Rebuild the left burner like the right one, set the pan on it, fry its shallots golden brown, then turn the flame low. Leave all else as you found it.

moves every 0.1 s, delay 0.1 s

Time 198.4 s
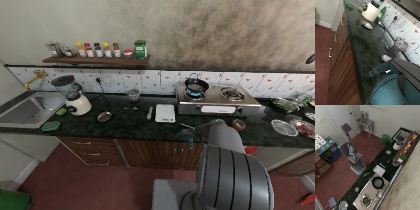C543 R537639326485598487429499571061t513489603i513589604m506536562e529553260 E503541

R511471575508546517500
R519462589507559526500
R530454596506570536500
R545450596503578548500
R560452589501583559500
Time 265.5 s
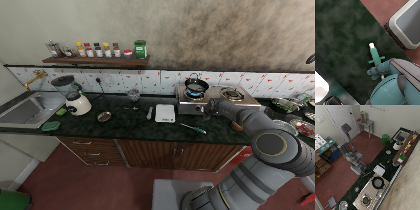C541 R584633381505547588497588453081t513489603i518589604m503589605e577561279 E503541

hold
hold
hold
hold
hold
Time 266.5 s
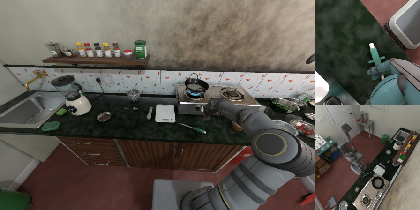C541 R584633381505547588497588453081t513489603i518589604m503589605e577561279 E503541

hold
hold
hold
hold
hold
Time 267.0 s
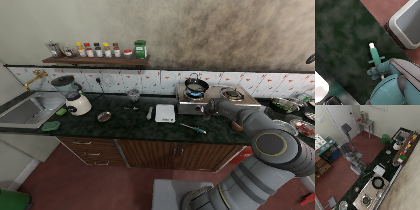C541 R584633381505547588497588453081t513489603i518589604m503589605e577561279 E503541

hold
hold
hold
hold
hold
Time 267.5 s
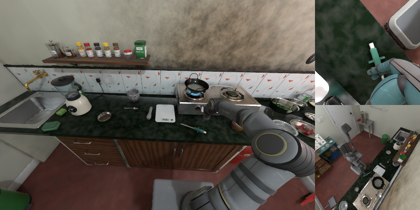C541 R584633381505547588497588453081t513489603i518589604m503589605e577561279 E503541

hold
hold
hold
hold
hold
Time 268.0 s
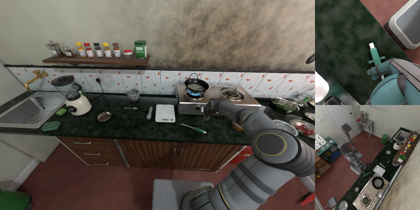C541 R584633381505547588497588453081t513489603i518589604m503589605e577561279 E503541

hold
hold
hold
hold
hold
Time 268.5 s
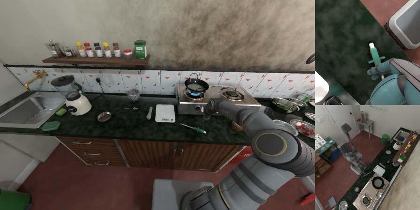C541 R584633381505547588497588453081t513489603i518589604m503589605e577561279 E503541

hold
hold
hold
hold
hold
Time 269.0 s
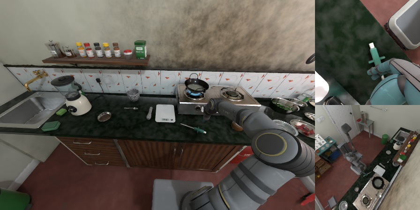C541 R584633381505547588497588453081t513489603i518589604m503589605e577561279 E503541

hold
hold
hold
hold
hold
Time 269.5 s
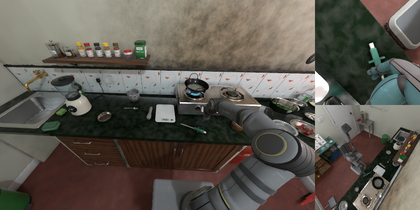C541 R584633381505547588497588453081t513489603i518589604m503589605e577561279 E503541

hold
hold
hold
hold
hold
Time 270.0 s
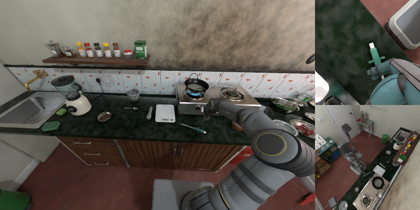C541 R584633381505547588497588453081t513489603i518589604m503589605e577561279 E503541

hold
hold
hold
hold
hold
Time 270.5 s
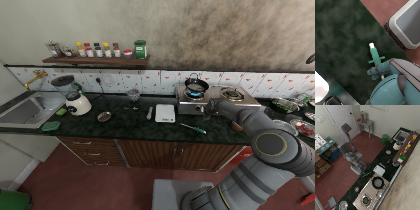C541 R584633381505547588497588453081t513489603i518589604m503589605e577561279 E503541

hold
hold
hold
hold
hold
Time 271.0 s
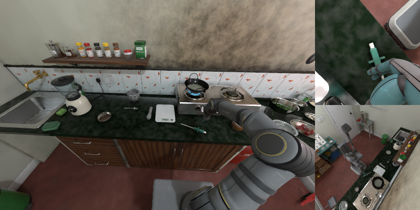C541 R584633381505547588497588453081t513489603i518589604m503589605e577561279 E503541

hold
hold
hold
hold
hold
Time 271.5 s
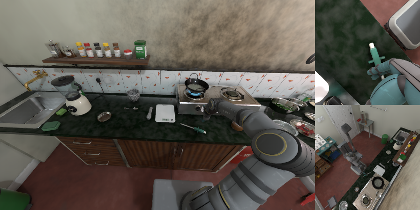C541 R584633381505547588497588453081t513489603i518589604m503589605e577561279 E503541

hold
hold
hold
hold
hold
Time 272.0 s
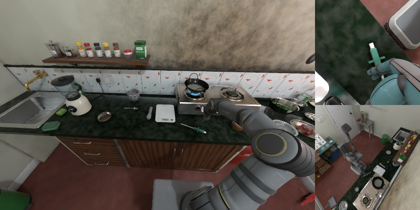C541 R584633381505547588497588453081t513489603i518589604m503589605e577561279 E503541

hold
hold
hold
hold
hold
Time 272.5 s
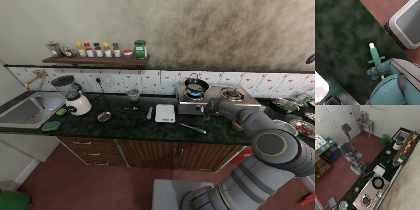C541 R584633381505547588497588453081t513489603i518589604m503589605e577561279 E503541

hold
hold
hold
hold
hold
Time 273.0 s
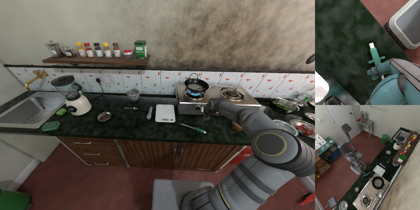C541 R584633381505547588497588453081t513489603i518589604m503589605e577561279 E503541

hold
hold
hold
hold
hold
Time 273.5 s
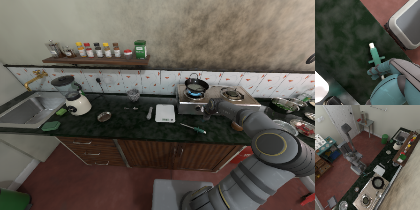C541 R584633381505547588497588453081t513489603i518589604m503589605e577561279 E503541

hold
hold
hold
hold
hold
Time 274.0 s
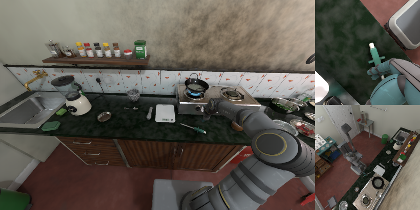C541 R584633381505547588497588453081t513489603i518589604m503589605e577561279 E503541

hold
hold
hold
hold
hold
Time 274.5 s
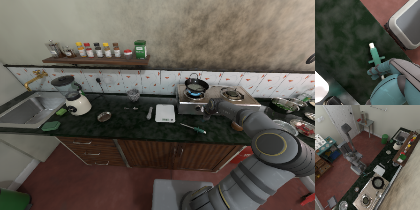C541 R584633381505547588497588453081t513489603i518589604m503589605e577561279 E503541

hold
hold
hold
hold
hold
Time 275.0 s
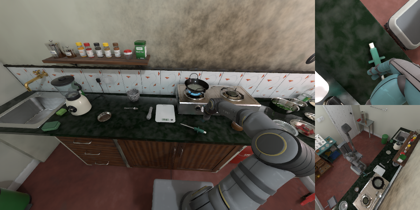C541 R584633381505547588497588453081t513489603i518589604m503589605e577561279 E503541

hold
hold
hold
hold
hold
